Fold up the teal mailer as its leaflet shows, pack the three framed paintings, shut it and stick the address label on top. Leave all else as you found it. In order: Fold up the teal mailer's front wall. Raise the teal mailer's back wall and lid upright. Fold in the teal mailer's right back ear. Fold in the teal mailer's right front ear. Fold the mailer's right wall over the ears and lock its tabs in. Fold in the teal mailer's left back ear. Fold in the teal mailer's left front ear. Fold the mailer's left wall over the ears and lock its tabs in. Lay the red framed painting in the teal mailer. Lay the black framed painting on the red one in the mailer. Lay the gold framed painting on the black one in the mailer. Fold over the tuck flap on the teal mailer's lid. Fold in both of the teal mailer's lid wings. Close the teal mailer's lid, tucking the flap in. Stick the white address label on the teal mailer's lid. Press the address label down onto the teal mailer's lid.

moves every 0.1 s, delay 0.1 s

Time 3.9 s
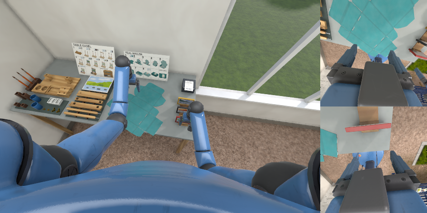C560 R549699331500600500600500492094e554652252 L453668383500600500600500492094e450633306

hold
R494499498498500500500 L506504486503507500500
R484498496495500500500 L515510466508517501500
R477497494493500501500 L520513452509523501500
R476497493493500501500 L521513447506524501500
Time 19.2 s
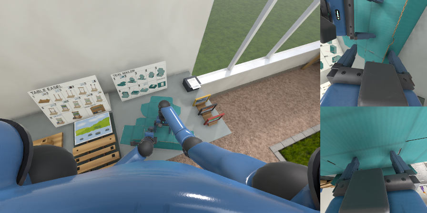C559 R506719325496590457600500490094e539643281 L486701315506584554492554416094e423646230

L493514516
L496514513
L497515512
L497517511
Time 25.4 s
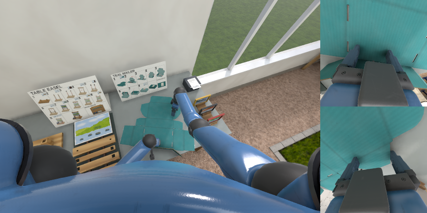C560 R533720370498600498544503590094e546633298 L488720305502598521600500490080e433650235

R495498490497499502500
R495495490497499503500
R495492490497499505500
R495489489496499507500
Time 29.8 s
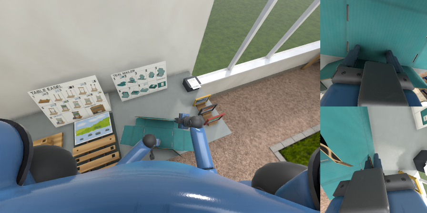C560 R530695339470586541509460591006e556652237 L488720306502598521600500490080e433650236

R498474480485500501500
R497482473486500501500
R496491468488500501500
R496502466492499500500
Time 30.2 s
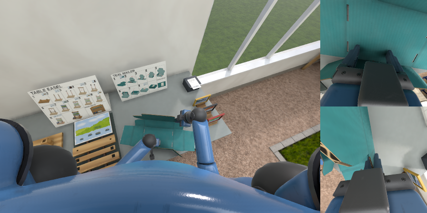C560 R529686331468591526511476597006e555652239 L488720305502598520600500490080e433650236

R496511467495499500500
R497519469497499500500
R497525472498499500500
R498529480499499500500
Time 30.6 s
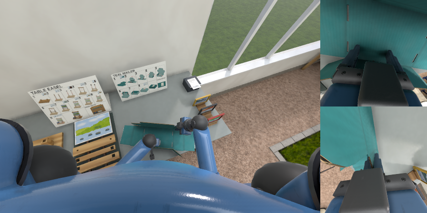C559 R528687318468592523511480597007e557651228 L488720306502598521600500490080e433650237

R498527487
R499527490499500500500
R499527493
R500522496
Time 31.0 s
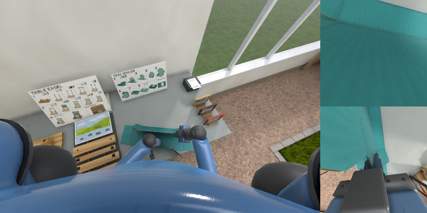C559 R527694311468591526511476597009e560648218 L488720306502598521600500490080e433650237

hold
hold
R500512499496499500500
hold
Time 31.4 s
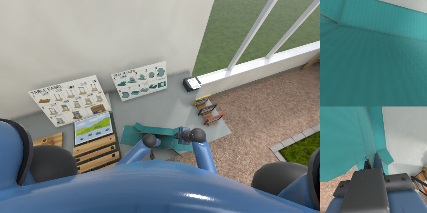C559 R527697310468591527511475596008e560648216 L488720306502598521600500490080e433650237

hold
hold
hold
hold
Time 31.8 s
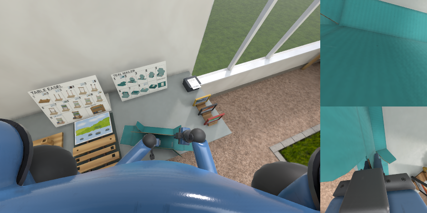C559 R527697310468591527511475596008e560648216 L488720306502598521600500490080e433650237

R500506499
R500496503495499500500
R501485509
R501478516494499500500
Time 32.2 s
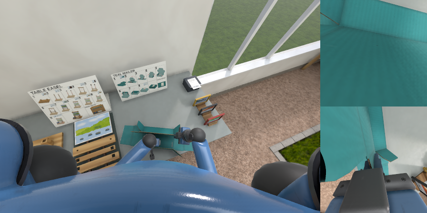C560 R527697311468591526511477597007e560648217 L488720306502598521600500490080e433650236

R502476522494499500500
R502478528495499500500
R502484531
R502490530498500500500
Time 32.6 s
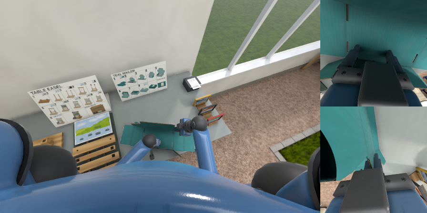C559 R528687321468593520510483598006e556652235 L488720306502598521599500490080e433650236

R501494526499500500540
R501497517500500500540
R500498508501500500540
R500498503501500500540
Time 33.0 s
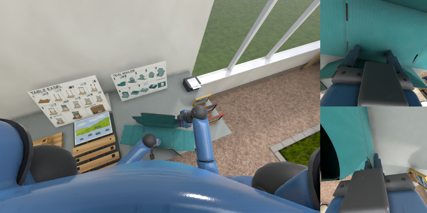C560 R529685329467593518510485598016e555652243 L488720306502598521600500491080e433650236

R500501501501500500527
hold
hold
hold
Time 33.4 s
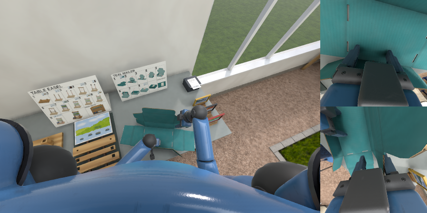C559 R529684329467593519510483598050e555652242 L488720306502598521600500491080e433650236

R504501501
R519501500
R534500499
R541501498
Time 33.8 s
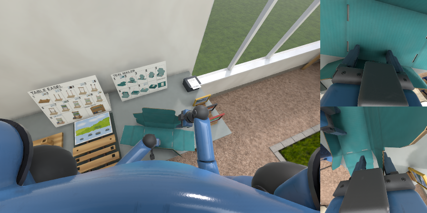C560 R533684329467592519510483598050e555652242 L488720306502598521600500491080e433650236

R539501497
R524501498499500499500
R508501501
hold
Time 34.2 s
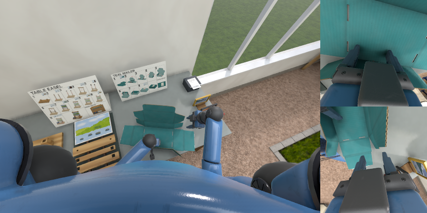C560 R547684328467592519510483598050e555652241 L488720306502598521600500491080e433650236

hold
R500501501
hold
hold
R500502502
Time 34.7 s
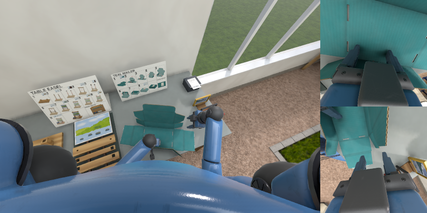C560 R548684328468593519510484598050e555652241 L488720306502598521600500491080e433650236

hold
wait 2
L500507501
R501500503 L501505502
R502500509 L503505508
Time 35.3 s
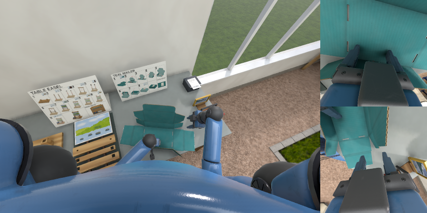C560 R548685328468593519510484598050e555652241 L488720306502598521600500491080e433650236

R504501516 L505505516
R505501520500499500500 L507505522501499500500
R505501522 L508505525
R505501523500499500500 L507505524500499500500
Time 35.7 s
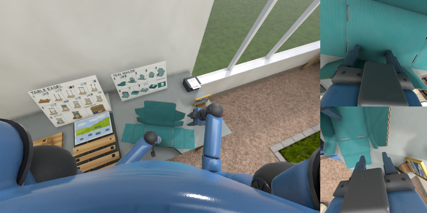C559 R549685334467593518509484598050e556652247 L490720311502598521600500491080e437651240

R505500522500499500500 L506505522500498500500
R505500520500499500500 L505505519
R504500517500499500500 L504505516
R502500510 L503505510
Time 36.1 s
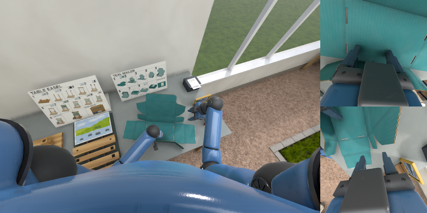C560 R551685342467593518508484598050e557651256 L493720319501598520600500493080e443652245

hold
hold
hold
R501503505493515503460 L500505501
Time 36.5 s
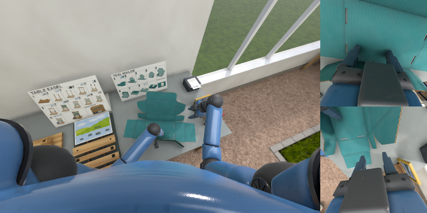C560 R552684344467593518507484598050e558651258 L493720321501598521600500493080e444652247

R501505509485529506460 L500507501
R501504510483533508460 L500508501
R501504510483534508500
R502504511483534507462 L500509500
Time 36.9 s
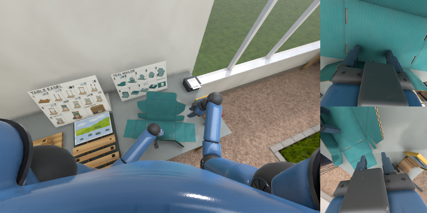C560 R552686347464592513547506588030e559650265 L493720321501598521600500493080e444652247

R502504511483534507500
R502504510483534507500
R501505511483534507500
R500506512483534508500
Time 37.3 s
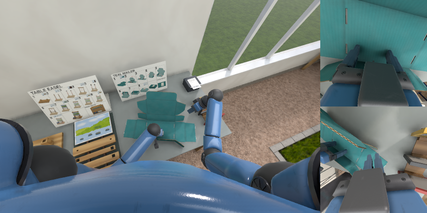C560 R553687351460591509579529555010e561648269 L494720321501598521600500493080e444652247

R499508514483533508500
R492518522485526509500
R485530529488518509500
R483538523492509507500
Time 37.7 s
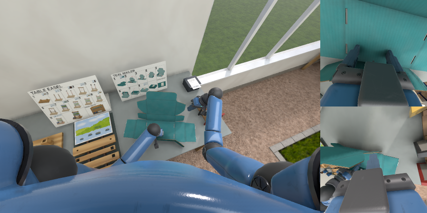C559 R552692358452588507588547504000e562646276 L493720321501598521600500493080e444652247

R483542511497503504500
R482542498500500502500
R482538488
R490526481502500500500
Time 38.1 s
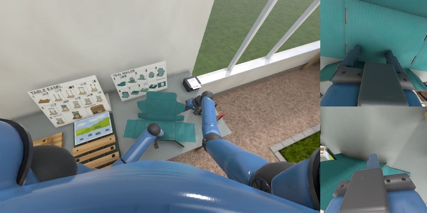C560 R543711362446584504584554493000e561643283 L493720321501598521600500493080e444652247

R500512476503500500500
R506505467503500500500
R507502460503500500500
R497501460503500500500
